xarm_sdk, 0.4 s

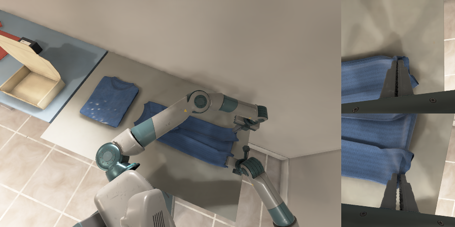R 552 -132 76, 16 10 -98, 51 -86 0, 7. L 749 -17 74, 1 0 -100, 51 -86 1, 2. Base. Camera 145 55 983, 33 27 -90, 78 -62 10
right.set_servo_cartesian([551.8, -131.9, 76.3, -179.9, -10.7, 30.4])
right.set_gripper_position(46)
left.set_servo_cartesian([748.5, -17.4, 74.0, 179.5, -0.4, 30.5])
left.set_gripper_position(15)
base.move(0.0, 0.0, 0.0)

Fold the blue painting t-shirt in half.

right.set_servo_cartesian([529.9, -97.6, 138.5, -179.9, -10.6, 30.4])
right.set_gripper_position(50)
left.set_servo_cartesian([729.9, 18.5, 136.3, 179.8, 0.1, 30.4])
left.set_gripper_position(0)
base.move(0.0, -0.1, 0.0)
